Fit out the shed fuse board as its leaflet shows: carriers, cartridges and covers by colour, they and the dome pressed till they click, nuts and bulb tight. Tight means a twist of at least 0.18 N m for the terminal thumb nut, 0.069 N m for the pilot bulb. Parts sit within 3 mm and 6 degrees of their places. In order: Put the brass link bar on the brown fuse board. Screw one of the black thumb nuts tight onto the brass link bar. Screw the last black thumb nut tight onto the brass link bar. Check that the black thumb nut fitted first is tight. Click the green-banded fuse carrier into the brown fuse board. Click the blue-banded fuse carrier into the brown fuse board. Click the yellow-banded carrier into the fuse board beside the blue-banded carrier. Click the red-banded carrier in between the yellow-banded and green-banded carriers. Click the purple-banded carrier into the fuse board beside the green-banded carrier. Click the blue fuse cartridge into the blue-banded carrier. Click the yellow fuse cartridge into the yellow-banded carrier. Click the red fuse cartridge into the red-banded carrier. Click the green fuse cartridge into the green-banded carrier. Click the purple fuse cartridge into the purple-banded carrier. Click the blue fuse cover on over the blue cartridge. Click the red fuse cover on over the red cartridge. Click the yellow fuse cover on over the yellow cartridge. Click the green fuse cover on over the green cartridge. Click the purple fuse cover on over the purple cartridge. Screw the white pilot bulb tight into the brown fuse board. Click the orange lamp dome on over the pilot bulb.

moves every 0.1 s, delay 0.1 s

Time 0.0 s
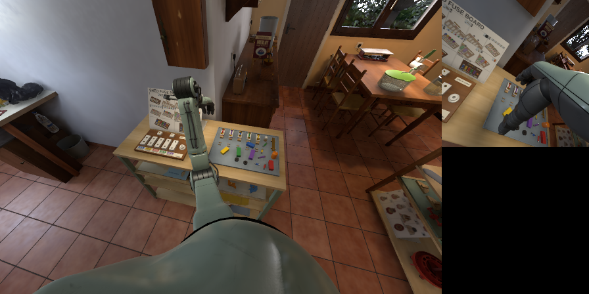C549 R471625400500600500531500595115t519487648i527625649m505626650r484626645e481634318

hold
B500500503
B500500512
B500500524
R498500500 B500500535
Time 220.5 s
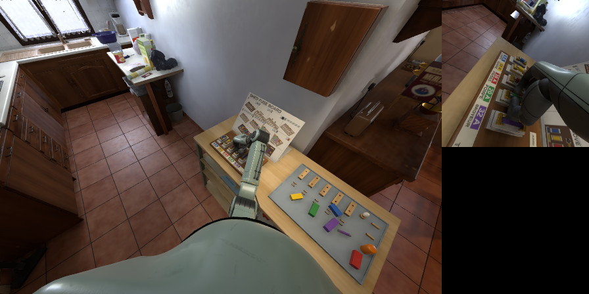C549 R525689398500600500451499587001t523540629i525565630m508554575r487552567e519655296

hold
R501504499t500504499i501497499
R502502498t500501500i500499500
R502502498t500499500i500499500
R502501498i500500499
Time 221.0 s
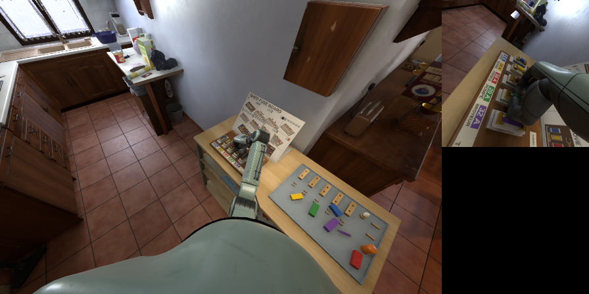C549 R526689398500600500451500587001t523540629i525566630m508554575r487552567e519655295

R501498498t500498500i500500499
R501494498i500500499
R501488499t500496500i500502499
R502480499t500497500i500502499
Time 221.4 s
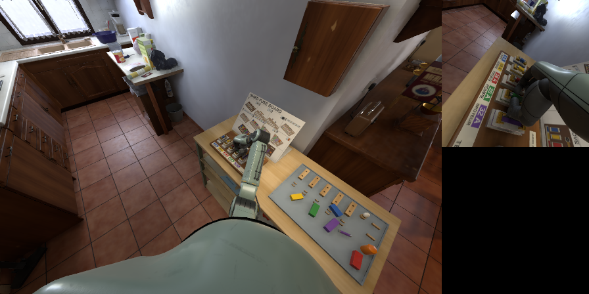C549 R526687397500600500451500587005t523538629i524569631m508554575r487552567e519654295

R508474492500503500500t500499500i500503499m500499502r500499502
R516474484500506500500t500502500i499505500m500499507r500498506
R527484473500508500500
R536495466499509500500t500502500i500502501m500500507r500499506
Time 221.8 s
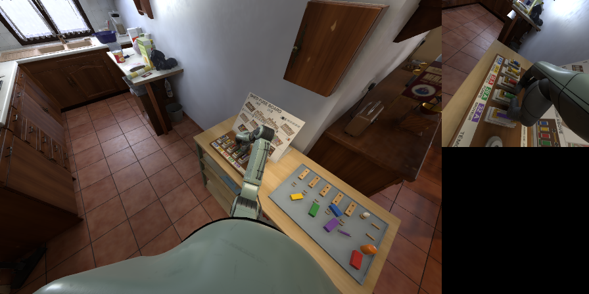C549 R531677392500600501457499590007t523537629i524573630m508553580r487550571e521656292

R539502462499510500500i500501501m500500507r500499506
R539504462499511500500m500500506r500499506
R539505462499511500500m499499505r500499504
R539505462499510500500
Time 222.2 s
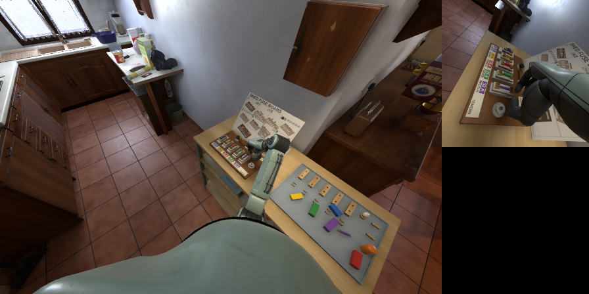C549 R548677376500600501471499596006t523538629i524574631m508553588r487549578e524661281

R539505462499510500500
R539505462499511500500
R539505462499511499500
R539505462499511499500
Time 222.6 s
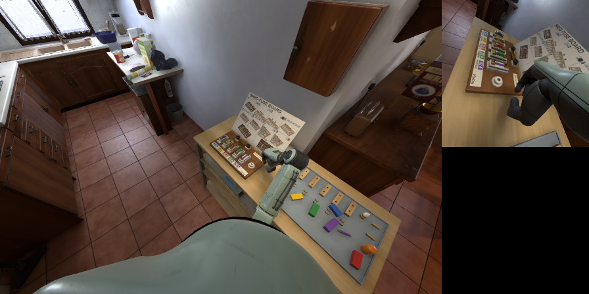C549 R565679359500600501487499599006t523538629i524574631m507552589r487549579e526664271

R539505462499510500500
R539505462499510500500
R539505462499511499500
R539505462499511499500
